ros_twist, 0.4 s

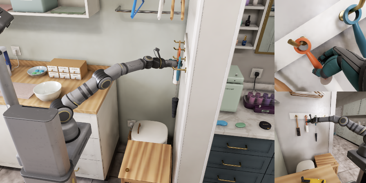R 538 -583 1219, 84 -50 -22, -51 -86 -1, 16, tips 13 23 104, 18 51 105, 3 52 105. Camera -797 -532 1812, 84 13 -53, 16 -99 0

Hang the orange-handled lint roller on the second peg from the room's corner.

twist: {linear: {x: -0.017, y: 0.012, z: 0.000}, angular: {x: 0.00, y: 0.00, z: 0.00}}
gripper: {position: 0.022}
thumb: {thumb_x: -0.001, thumb_y: -0.015, thumb_z: 0.001}
index: {index_x: 0.000, index_y: 0.016, index_z: 0.000}
middle: {middle_x: 0.000, middle_y: 0.013, middle_z: 0.001}
